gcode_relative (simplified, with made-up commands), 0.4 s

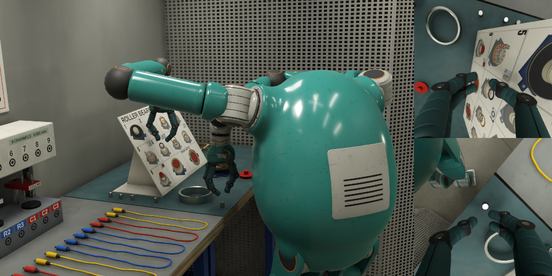R 153 235 55, 1 1 -100, -1 100 0, 19, tips 0 -19 146, 12 17 146, -12 18 147. L 414 341 180, 0 1 -100, 54 84 1, 20, tips 0 19 146, 12 -17 147, -12 -18 147. Base. Camera -1209 794 577, 91 -34 -24, -36 -93 -3

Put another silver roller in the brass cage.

T1 G91 G1 X-7.7 Y3.3 Z-3.4 A-0.2 B0.1 C-0.5 S19.5
T2 G91 G1 X0.0 Y0.0 Z0.0 A0.0 B0.0 C0.0 S19.9
